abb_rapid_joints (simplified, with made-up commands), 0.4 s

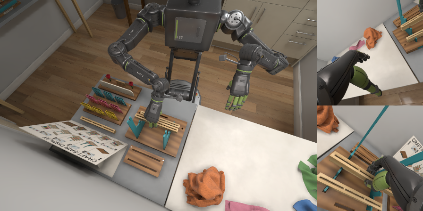R joints 83 26 -90 90 44 -78 79, 596 -88 128, 5 -1 -100, 98 -17 5, 15, tips 15 31 125, 24 62 126, 6 62 125, -10 43 56, -22 41 51. L joints 53 56 -31 129 57 -102 50, 435 251 235, 0 0 -100, -100 0 0, 96, tips 15 12 123, 21 -106 124, 4 -106 125, -13 -107 122, -28 -104 102. Torso joints 413. Base. Camera 870 13 876, -45 -13 -88, -21 98 -3
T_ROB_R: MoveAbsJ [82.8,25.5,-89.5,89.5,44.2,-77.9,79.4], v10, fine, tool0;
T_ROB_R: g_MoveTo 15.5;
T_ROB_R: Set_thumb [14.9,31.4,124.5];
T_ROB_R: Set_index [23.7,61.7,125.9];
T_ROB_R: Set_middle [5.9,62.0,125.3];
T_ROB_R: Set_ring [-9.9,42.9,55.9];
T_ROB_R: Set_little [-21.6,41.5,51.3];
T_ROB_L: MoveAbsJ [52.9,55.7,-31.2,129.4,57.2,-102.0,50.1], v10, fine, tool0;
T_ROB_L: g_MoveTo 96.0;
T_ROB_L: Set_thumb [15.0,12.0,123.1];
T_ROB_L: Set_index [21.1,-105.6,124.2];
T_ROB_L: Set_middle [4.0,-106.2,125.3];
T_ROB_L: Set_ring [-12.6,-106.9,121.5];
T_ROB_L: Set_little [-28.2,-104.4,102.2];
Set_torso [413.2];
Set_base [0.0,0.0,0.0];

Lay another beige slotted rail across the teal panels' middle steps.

T_ROB_R: MoveAbsJ [82.5,25.5,-89.5,89.3,44.3,-77.8,79.3], v10, fine, tool0;
T_ROB_R: g_MoveTo 0.9;
T_ROB_R: Set_thumb [16.1,43.4,121.5];
T_ROB_R: Set_index [22.6,54.8,123.9];
T_ROB_R: Set_middle [5.7,56.3,123.1];
T_ROB_R: Set_ring [-10.0,43.2,55.7];
T_ROB_R: Set_little [-21.2,41.5,51.3];
Set_base [0.2,0.2,0.0];
